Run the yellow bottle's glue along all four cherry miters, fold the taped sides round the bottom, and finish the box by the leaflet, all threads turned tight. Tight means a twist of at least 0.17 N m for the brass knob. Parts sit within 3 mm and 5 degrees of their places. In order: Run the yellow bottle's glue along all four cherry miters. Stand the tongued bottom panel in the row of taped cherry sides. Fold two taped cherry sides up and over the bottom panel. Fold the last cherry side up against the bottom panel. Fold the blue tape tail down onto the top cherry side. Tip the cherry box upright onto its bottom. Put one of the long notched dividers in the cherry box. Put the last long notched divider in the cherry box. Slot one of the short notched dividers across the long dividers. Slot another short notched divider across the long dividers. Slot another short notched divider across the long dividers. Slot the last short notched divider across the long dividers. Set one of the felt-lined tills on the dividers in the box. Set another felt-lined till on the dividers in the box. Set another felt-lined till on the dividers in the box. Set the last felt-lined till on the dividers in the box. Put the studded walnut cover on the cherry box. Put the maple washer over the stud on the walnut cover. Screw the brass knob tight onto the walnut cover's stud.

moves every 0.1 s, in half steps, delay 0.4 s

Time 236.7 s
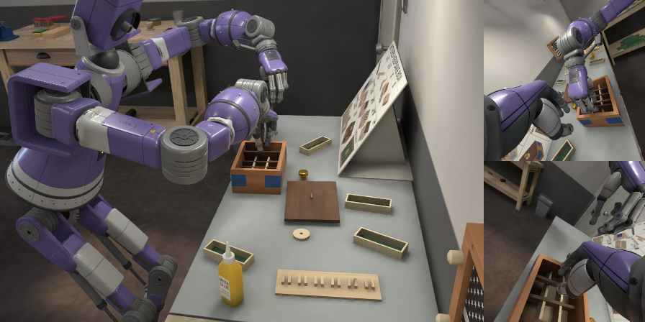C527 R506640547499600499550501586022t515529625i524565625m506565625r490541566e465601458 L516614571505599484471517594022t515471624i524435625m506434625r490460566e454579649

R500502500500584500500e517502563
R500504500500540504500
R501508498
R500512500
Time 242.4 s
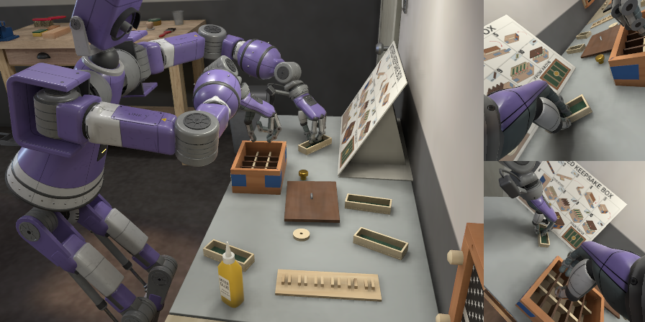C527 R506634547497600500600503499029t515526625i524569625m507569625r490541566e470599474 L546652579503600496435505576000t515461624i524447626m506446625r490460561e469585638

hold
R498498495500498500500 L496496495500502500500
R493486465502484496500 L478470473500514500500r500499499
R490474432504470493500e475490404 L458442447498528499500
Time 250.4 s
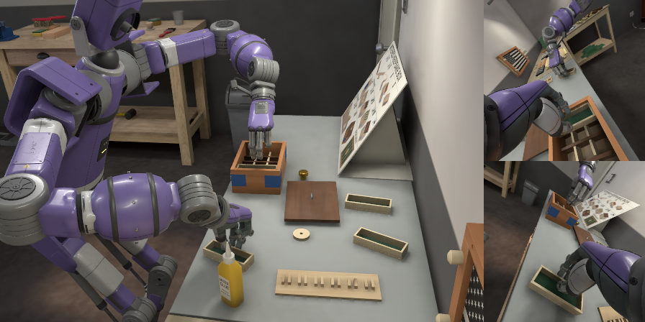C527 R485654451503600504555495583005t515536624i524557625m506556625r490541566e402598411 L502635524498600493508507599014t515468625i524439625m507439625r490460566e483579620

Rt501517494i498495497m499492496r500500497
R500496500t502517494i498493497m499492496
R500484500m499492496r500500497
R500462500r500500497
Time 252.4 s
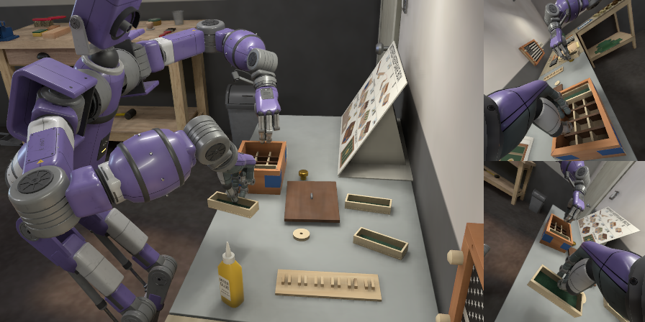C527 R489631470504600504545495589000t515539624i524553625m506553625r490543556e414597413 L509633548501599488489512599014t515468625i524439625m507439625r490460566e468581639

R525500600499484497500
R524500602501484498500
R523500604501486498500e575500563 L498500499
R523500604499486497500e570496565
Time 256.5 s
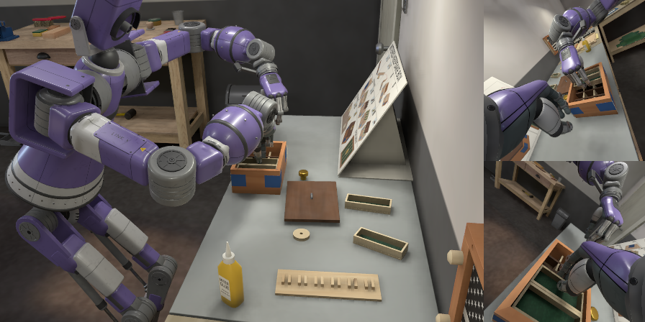C527 R504644534500600506513494599005t515536624i524556625m506555625r490543556e459608450 L516632571505599484470517594014t515468625i524439625m507439625r490460566e453583650

R500490500r500499504
R500480500r500499503
R500460500
R499442502r500500501e510466498
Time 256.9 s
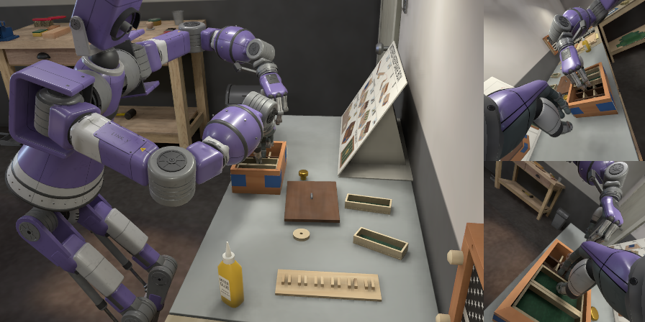C527 R504644534500600506513494599014t515532624i524561625m506561625r490541561e459608450 L516632571505599484470517594014t515468625i524439625m507439625r490460566e453583650

R501424503e513456500
R500422500e513456502
R500448500
R500478500
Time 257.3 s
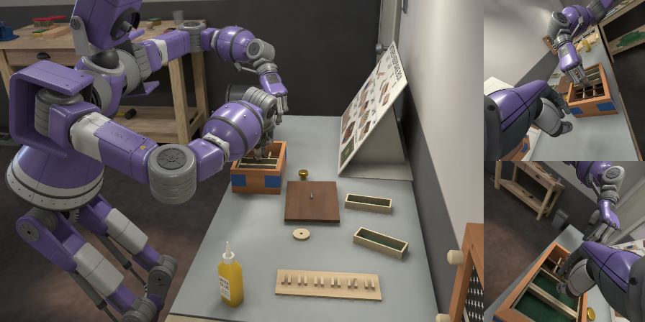C527 R504639534500600506513494599014t515532624i524561625m506561625r490540566e459606450 L516632571505599484470517594014t515468625i524439625m507439625r490460566e453583650

hold
hold
B501500500
B510500500
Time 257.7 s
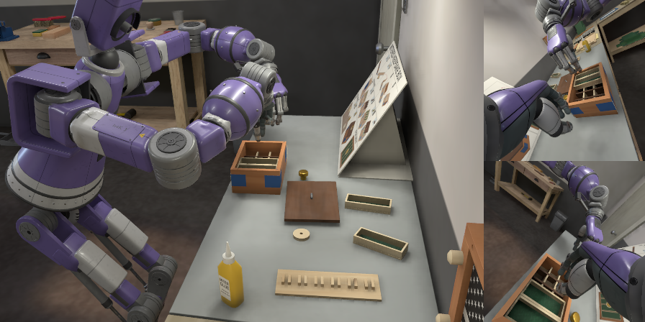C527 R504625534500600506513495599014t515532624i524561625m506561625r490540566e462598450 L516631571505599484470517594014t515468625i524439625m507439625r490460566e453583650

B525500501
B540499501
B548499502
B546499502
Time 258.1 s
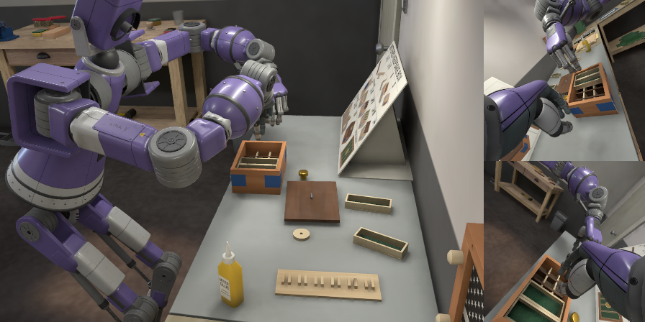C527 R504625534500600506513494599014t515532624i524561625m506561625r490540566e462598450 L516631571505599484470517594014t515468625i524439625m507439625r490460566e453583650

L497498501 B537499501
B519499500
hold
hold
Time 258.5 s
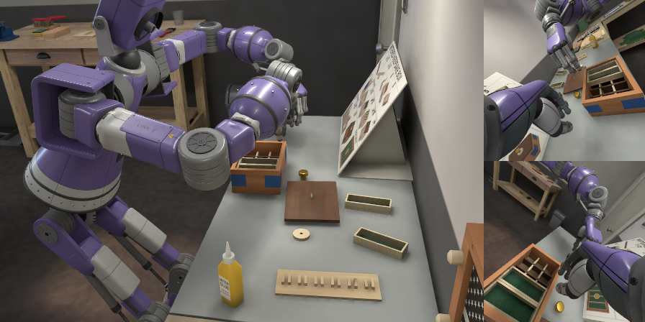C527 R521625531500600506513494599014t515532624i524561625m506561625r490540566e476598447 L533632568505599484470517594014t515468625i524439625m507439625r490460566e466583647

R495498502
hold
hold
hold
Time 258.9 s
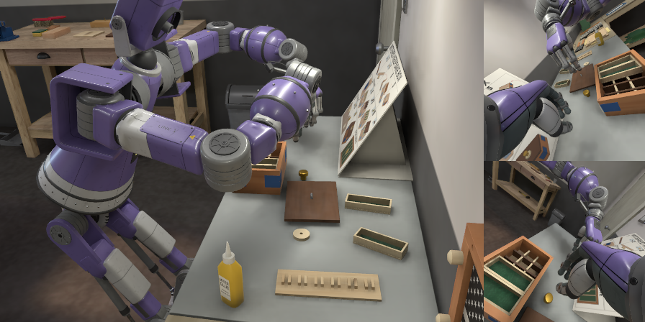C527 R528625529500600506512494599014t515532624i524561625m506561625r490540566e486598445 L540632566505599484470517594014t515468625i524439625m507439625r490460566e477583644

hold
R527512469500504500500
R557524437500510500500
R571532419500512500500
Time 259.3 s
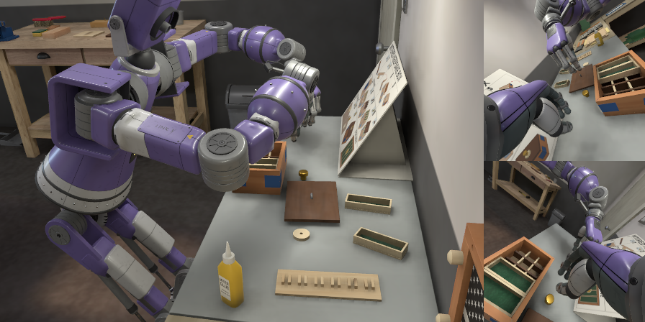C527 R527625529500600506512494599014t515532624i524561625m506561625r490540566e485598445 L539632566505599484470517594014t515468625i524439625m507439625r490460566e476583645

R568530420498512499500
R569530423498512499500
R568530425498512499500
R569532423499512497500e504498505
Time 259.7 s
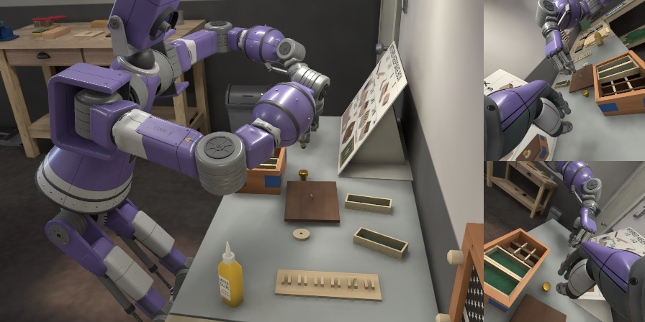C527 R536629519500600506518494598014t515532624i524561625m506561625r490540566e484600443 L539632566505599484470517594014t515468625i524439625m507439625r490460566e476583645

R569530423499512497500e508494511
R568528425498512499500e513492523
R564532427498510499500
R553542440498508499500
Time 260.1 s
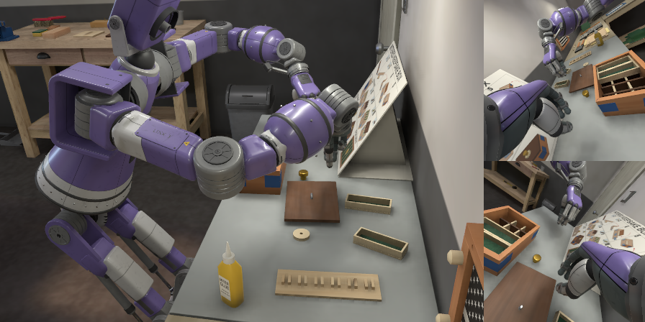C527 R551635503501600505526495596014t515532624i524561625m506561625r490540566e484601443 L539632566505599484470517594014t515468625i524439625m507439625r490460566e476583645

R538548457498508499500
R520532479
R506512492
hold
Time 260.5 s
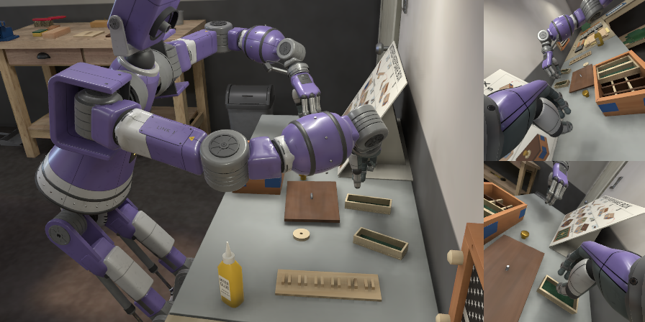C527 R563641489501600505532495595014t515532624i524561625m506561625r490540566e486600447 L539632566505599484470517594014t515468625i524439625m507439625r490460566e476583645

R500500500
hold
hold
hold
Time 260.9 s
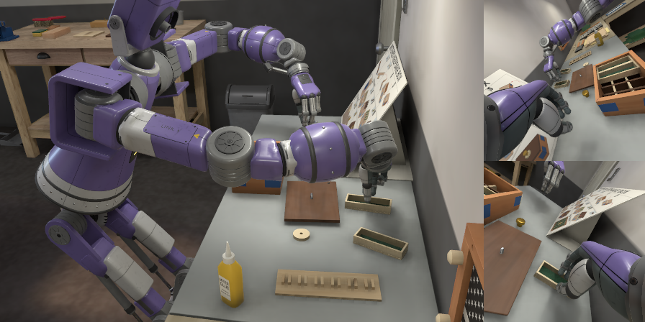C527 R567647485502600504535495594014t515532624i524561625m506561625r490540566e488600452 L539632566505599484470517594014t515468625i524439625m507439625r490460566e476583645

R502498501
hold
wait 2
R499518502503500499500
R499536502
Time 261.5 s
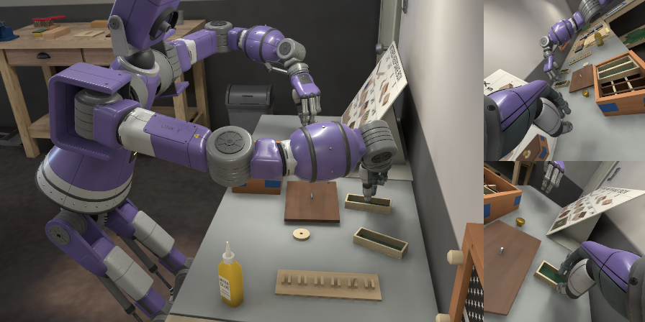C527 R567646485502600504535495594014t515532624i524561625m506561625r490540566e489600452 L539632566505599484470517594014t515468625i524439625m507439625r490460566e476583645

R499540502
R499528502
R500516500
R500506500
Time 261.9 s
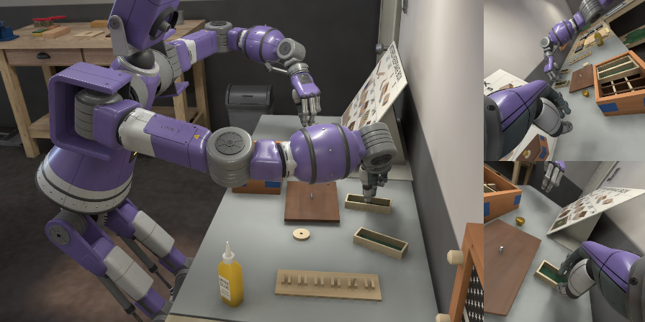C527 R567649486502600505535494594014t515532624i524561625m506561625r490540566e489601453 L539632566505599484470517594014t515468625i524439625m507439625r490460566e476583645

hold
Rt500502500i500498500m500497500
Rt500504500i500496500m500495500
Rm500495500
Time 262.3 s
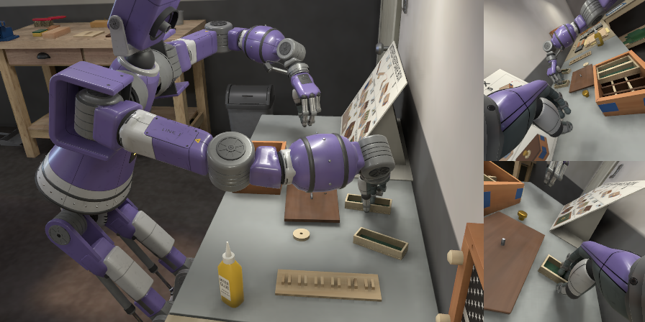C527 R567654486502600506535494594014t515532624i524561625m506561625r490540566e488604454 L539632566505599484470517594014t515468625i524439625m507439625r490460566e476583645

Rt500504500i500495500m500495500
Rt500504500i500495500m500495500
Rm500495500
Ri499495500m500498500
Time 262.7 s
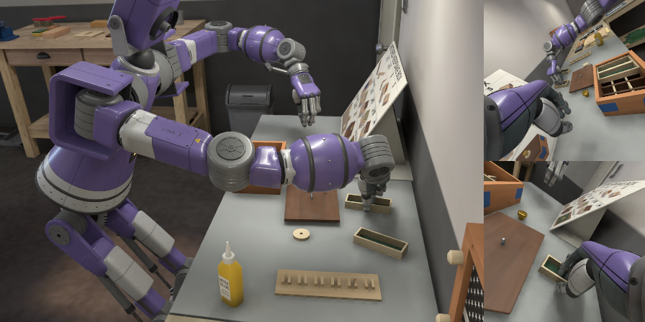C527 R567654486502600506535494594009t515535624i524559625m506558625r490540566e488604454 L539632566505599484470517594014t515468625i524439625m507439625r490460566e476583645

Rt500505498i499498499m500497498r500500499
Rt501512496i498496498m500495497r500500497
Rt502517493i498494496m499493495
Rm499493496r500500497
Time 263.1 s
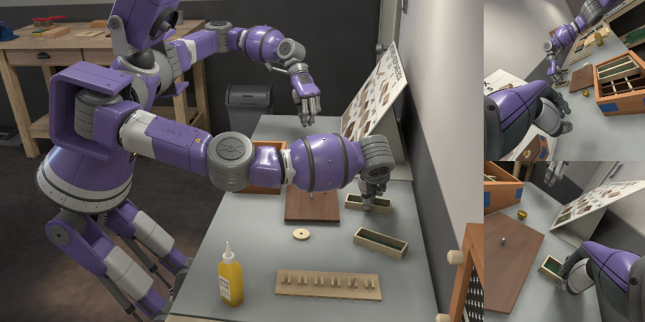C527 R567654486502600506535494594002t515537625i524554626m506554626r490540566e488604454 L539632566505599484470517594014t515468625i524439625m507439625r490460566e476583645

R500490500i499492497m499492496r500500497
R500476500
R500450500r500500497
R500436500t501515495r500501497
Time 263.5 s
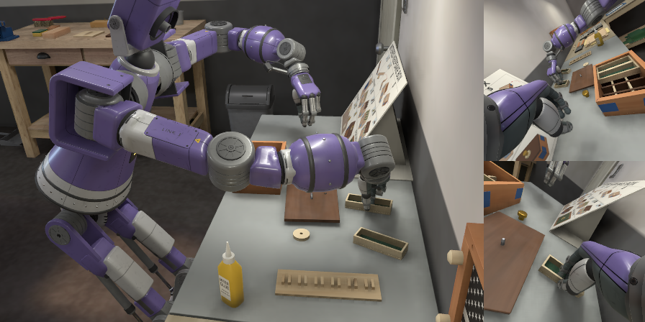C527 R567654486502600505535494594000t515539624i523554625m506553625r490540563e488604454 L539632566505599484470517594014t515468625i524439625m507439625r490460566e476583645

R500452500
R500482500r500501497
R500498500
hold
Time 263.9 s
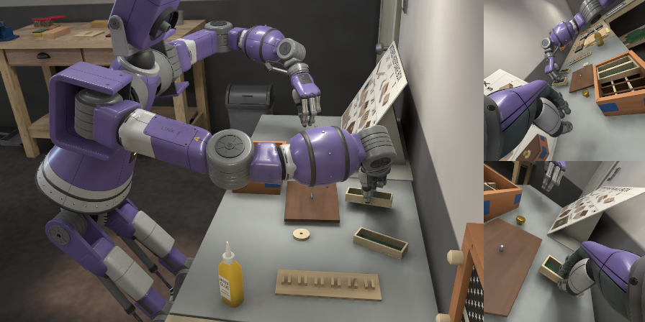C527 R567647486502600506535494594000t515539623i524553625m506553625r490540560e488602453 L539632566505599484470517594014t515468625i524439625m507439625r490460566e476583645

R495496504500498500500r500501499
R472484519500496500500e481500463
R443470536501496498500e466508435
R424460547501494498500e458510433
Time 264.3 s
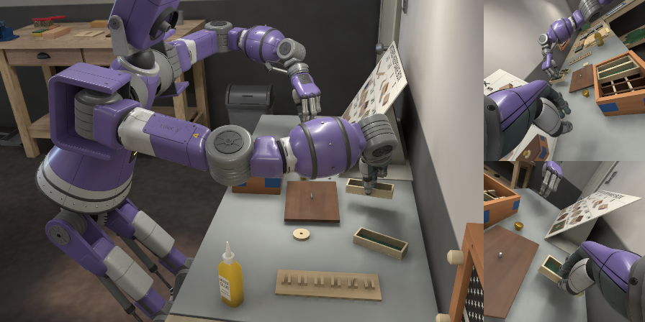C527 R567643486502600505535494594000t515539624i524553625m506553625r490541557e488599452 L539632566505599484470517594014t515468625i524439625m507439625r490460566e476583645

R419456553501494498500e463506445
R421460554503494499500e470500458
R422462556503492499500e476496468
R424470564503492499500
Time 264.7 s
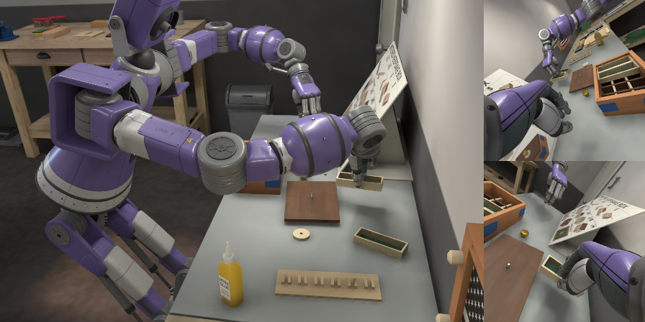C527 R559638491503600505532494594000t515539624i524553625m506553625r490542556e485600445 L539632566505599484470517594014t515468625i524439625m507439625r490460566e476583645

R431480573503492499500
R436492580501492498500
R437496587501492498500
R439500588503494499500
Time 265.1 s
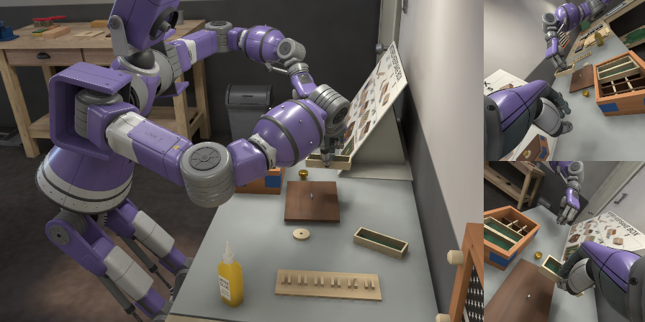C527 R542630502504600506527493596000t515539624i524553625m506553625r490542556e478600435 L539631566505599484470517594014t515468625i524439625m507439625r490460566e476583645

R439500588503494499500e518500523
R437500582501492498500
R434498576501492498500
R430504574503494499500
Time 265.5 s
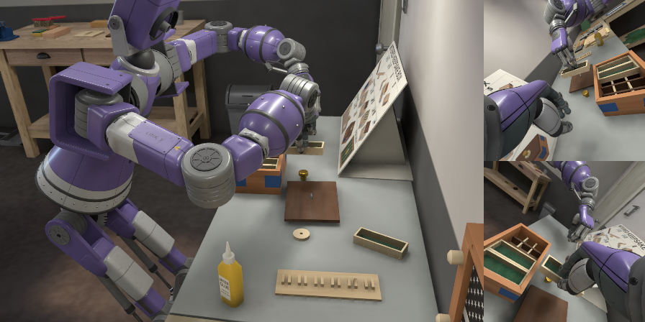C527 R529628519506600507522492597000t515539624i524553625m506553625r490542556e479601435 L539632566505599484470517594014t515468625i524439625m507439625r490460566e476583645

R429510572504494497500
R449520550
R474530525500496500500
R492526507500498500500
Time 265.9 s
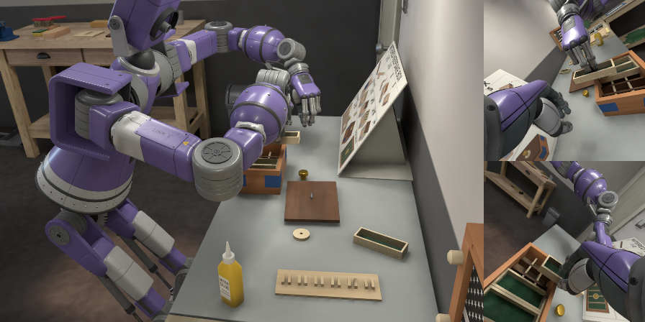C527 R515628536507599508517491598000t515539624i524553625m506553625r490542556e483601441 L539632566505599484470517594014t515468625i524439625m507439625r490460566e476583645

hold
hold
hold
R501504498
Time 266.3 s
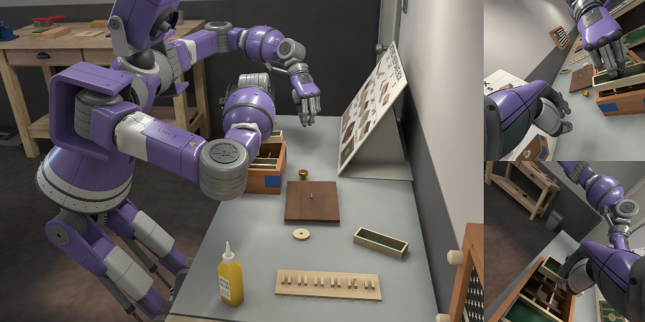C527 R506633545507599509514490598000t515539624i524553625m506553625r490542556e485604446 L539632566505599484470517594014t515468625i524439625m507439625r490460566e476583645

R499506497
R498510499
R497510501
R497510501
R497508501498500499500
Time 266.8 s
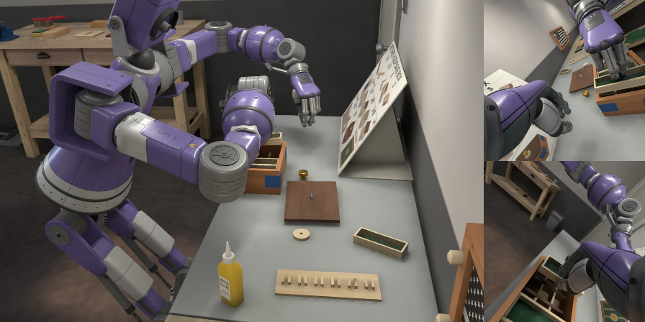C527 R506634545508599509514490598000t515539624i524553625m506553625r490542556e484605446 L539632566505599484470517594014t515468625i524439625m507439625r490460566e476583645

R497510501
R499512502500500500500
R502518501503500504500
R503522499503500508500
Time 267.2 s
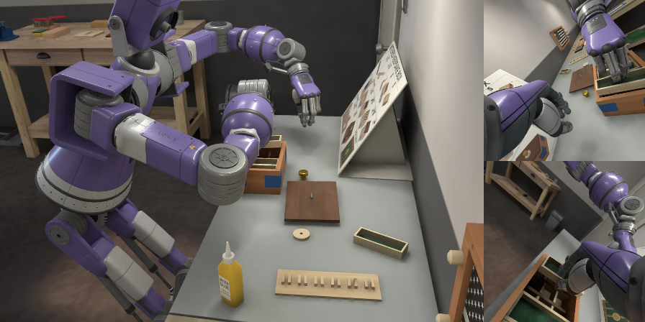C527 R505636545508599509514490598000t515539624i524553625m506553625r490542556e484607446 L539632566505599484470517594014t515468625i524439625m507439625r490460566e476583645

R503522499501500507500
R504520500501500507500
R504516502
R501512503e500500500
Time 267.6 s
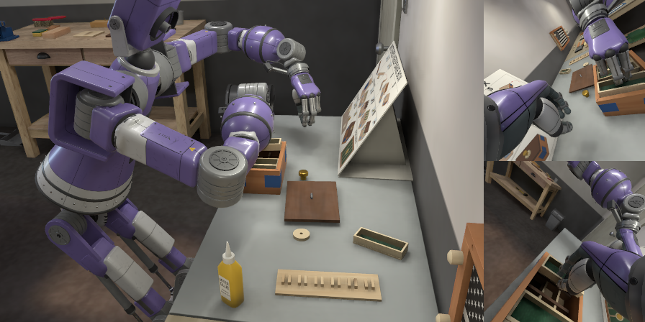C527 R505639545507599509515490598000t515539624i524553625m506553625r490542556e483608446 L539632566505599484470517594014t515468625i524439625m507439625r490460566e476583645

hold
hold
hold
hold
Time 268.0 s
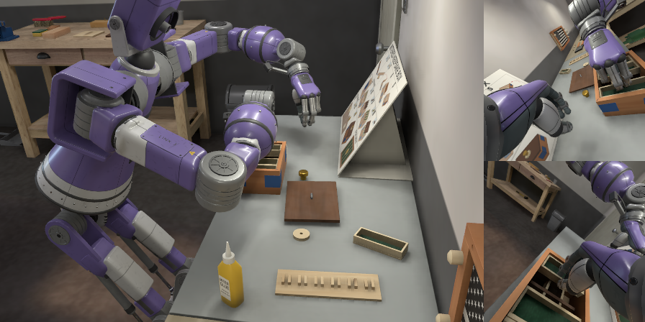C527 R506643545502599510515490598000t515539624i524553625m506553625r490542556e483611446 L539632566505599484470517594014t515468625i524439625m507439625r490460566e476583645

hold
R501502498
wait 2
R500502500
hold
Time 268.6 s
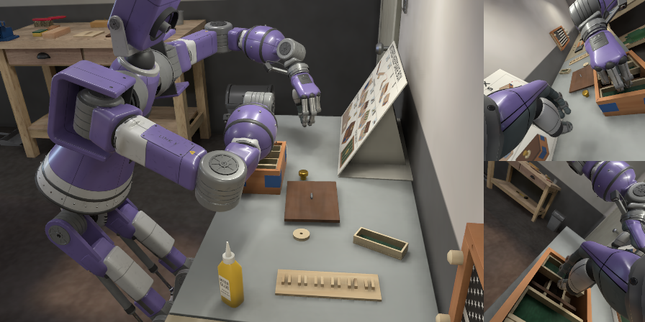C527 R506644545502599510515490598000t515539624i524553625m506553625r490542556e483610446 L539632566505599484470517594014t515468625i524439625m507439625r490460566e476583645

Rt501512496i498494498m500494497r500501500
Rt500504499i499498499m500498499r500501500
Rt500499500i500501500m500501500r500499500
Rt500499500i500501500r500499500
Rt500498500i500502500m500502500
Rt500498500i500502500m500502500
Rt500496500i500505500m500505500
Rt500497500i500504500m500504500
Rm500504500r500499503
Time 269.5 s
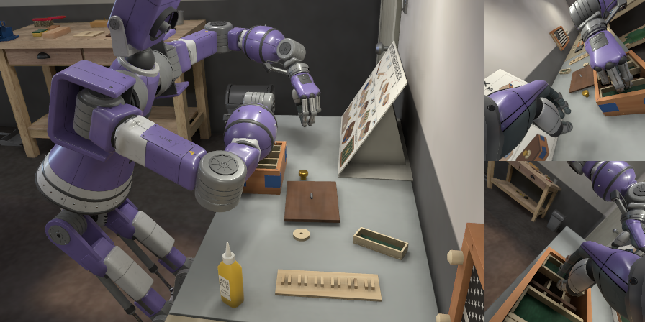C527 R506644545502599510515490598003t515537624i524555625m506555625r490542556e483610446 L539632566505599484470517594014t515468625i524439625m507439625r490460566e476583645

Rr500499505
R500498500i500501500r500500507
R499488497t500499500r500499506
R501474494i500501500m500501500r500499505
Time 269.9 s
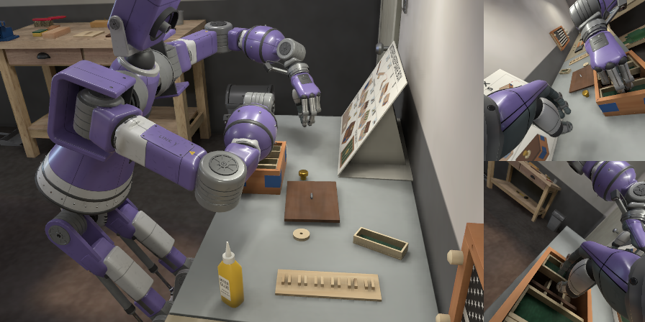C527 R506644545502599510515490598010t515534624i524559625m507559625r490542556e483611446 L539632566505599484470517594014t515468625i524439625m507439625r490460566e476583645

R510456476500504500500
R523444456499506502500t500499500
R537450432499510502500
R547468416499512502500
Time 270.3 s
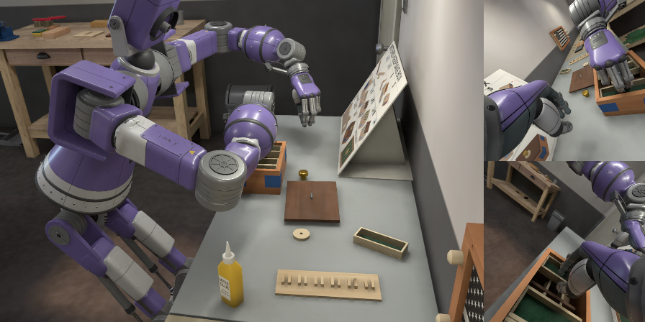C527 R506642545502599510515490598012t515533624i524560625m507561625r490541564e483610446 L539632566505599484470517594014t515468625i524439625m507439625r490460566e476583645

R553478406500514500500
R553484406498514499500
R556488405497514501500
R555492407497512501500e473484466
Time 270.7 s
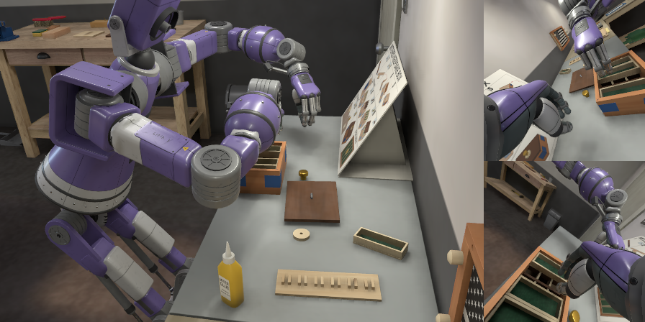C527 R511633534502600509521490597014t515532624i524561625m507561625r490540566e481605441 L539632566505599484470517594014t515468625i524439625m507439625r490460566e476583645

R557496403497514501500e472486467
R554498404497514501500e475490474
R553500406499514502500e481494481
R556502405499514502500e487494486
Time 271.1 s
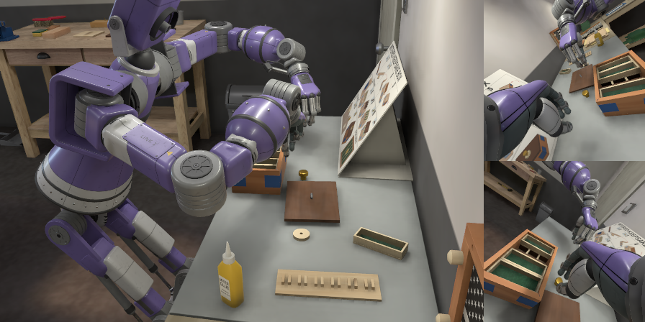C527 R523629514503600508530491595014t515532624i524561625m507561625r490540566e475602431 L539632566505599484470517594014t515468625i524439625m507439625r490460566e476583645

R556502405498514499500
R555502402498514499500
R554508404497514501500
R554516408497514501500
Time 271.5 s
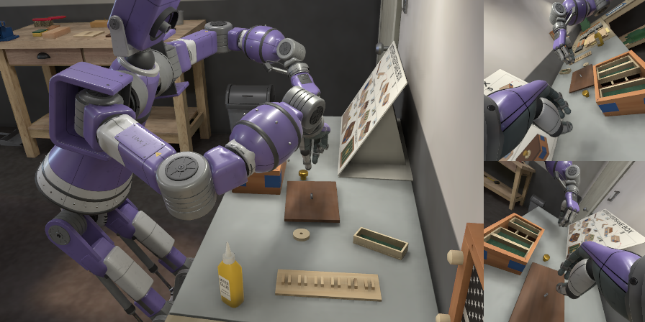C527 R536629492502600508541492591014t515532624i524561625m507561625r490540566e469599425 L539632566505599484470517594014t515468625i524439625m507439625r490460566e476583645

R553524410498514499500
R551532409498514499500
R549540413497512501500
R548546419497512501500
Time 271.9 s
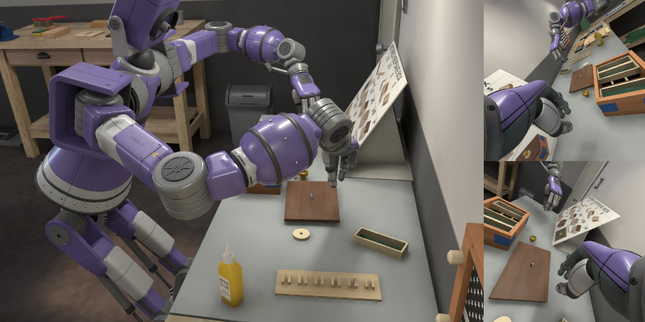C527 R547630474502600506548493587014t515532624i524561625m507561625r490540566e469599424 L539631566505599484470517594014t515468625i524439625m507439625r490460566e476583645

R540554435496512500500
R526556455496508498500
R513538475498504499500
hold
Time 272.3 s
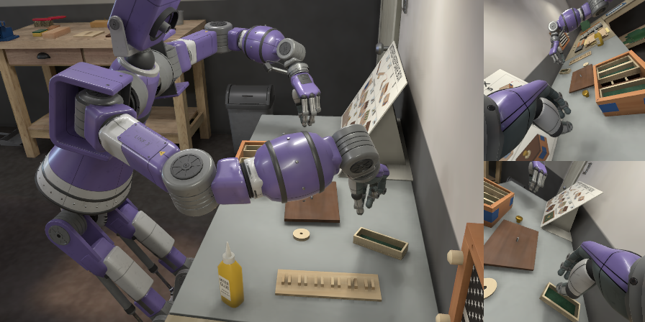C527 R558637455503600506557494582014t515532624i524561625m507561625r490540566e472600428 L539631566505599484470517594014t515468625i524439625m507439625r490460566e476583645

R502500501
hold
R500504500
R502518501
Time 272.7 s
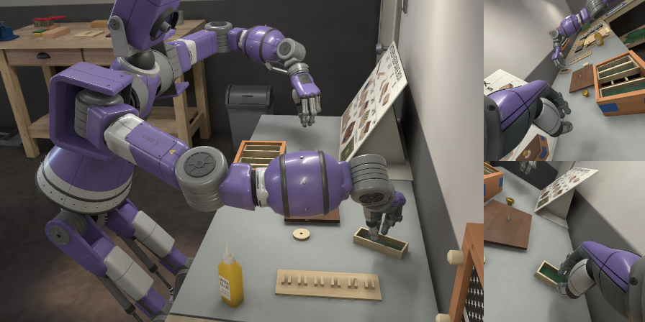C527 R563646447503600505561495579014t515532624i524561625m507561625r490540566e477601433 L539632566505599484470517594014t515468625i524439625m507439625r490460566e476583645

R503532504
R501536503e500508504
R499528502
R500516500
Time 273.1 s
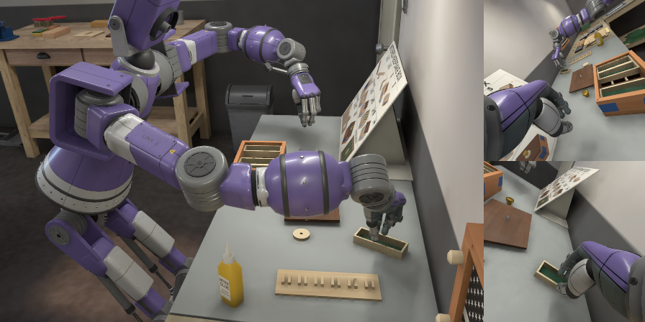C527 R563647447503600504561495579014t515532624i524561625m507561625r490540566e477601433 L539632566505599484470517594014t515468625i524439625m507439625r490460566e476583645

hold
hold
Rt500502500i500498500m500497500
Rt500505500i500496500m500495500
